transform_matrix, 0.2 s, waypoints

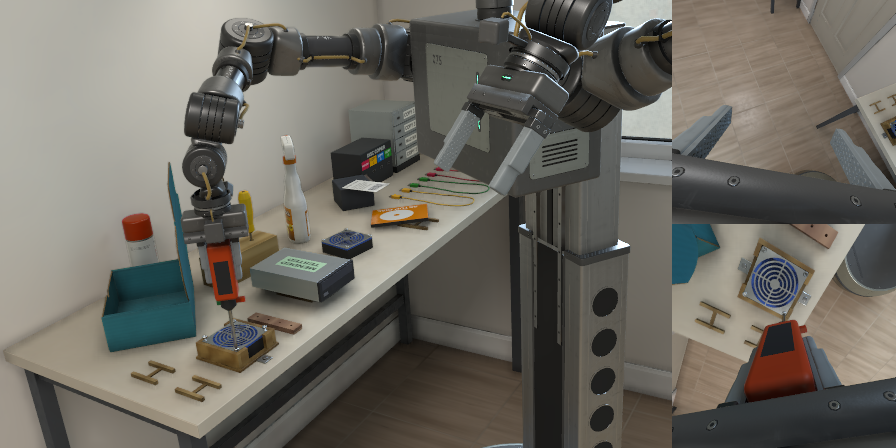R 584 -66 975, 0 0 -100, -96 27 0, 42. L 372 459 1256, 64 3 -76, 2 -100 -2, 110. Base. Camera 791 1183 1520, -30 -88 -35, -93 36 -10
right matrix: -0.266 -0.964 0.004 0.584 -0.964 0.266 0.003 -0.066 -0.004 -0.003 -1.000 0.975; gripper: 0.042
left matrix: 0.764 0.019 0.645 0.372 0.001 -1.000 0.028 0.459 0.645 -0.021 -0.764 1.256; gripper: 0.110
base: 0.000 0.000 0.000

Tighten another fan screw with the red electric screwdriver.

right matrix: -0.279 -0.960 0.003 0.584 -0.960 0.279 0.002 -0.066 -0.003 -0.003 -1.000 0.975; gripper: 0.032
left matrix: 0.765 0.019 0.644 0.372 0.001 -1.000 0.028 0.459 0.644 -0.021 -0.765 1.256
base: 0.000 0.000 0.001
